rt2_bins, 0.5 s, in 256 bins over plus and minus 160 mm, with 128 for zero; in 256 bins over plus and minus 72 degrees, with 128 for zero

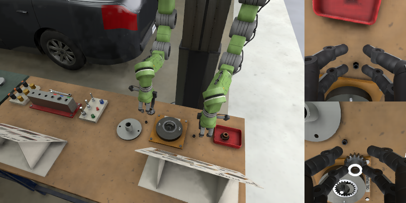R 482 -197 102, 0 -1 -100, -100 5 0, 36, tips 18 -26 146, 18 26 146, -18 18 148, -18 -19 149. L 521 106 59, 0 1 -100, 99 14 0, 22, tips 18 19 147, 18 -19 147, -18 -19 147, -18 19 147. Base. Camera 1067 32 885, -61 -21 -76, -28 96 -4

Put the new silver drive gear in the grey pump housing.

0 160 205 125 128 128 127 182 128 128 128 128 128 128 128 128 128 128 128 128 132 113 112 128 129 130 210 128 128 128 128 128 128 128 128 128 128 128 128 128 128 128
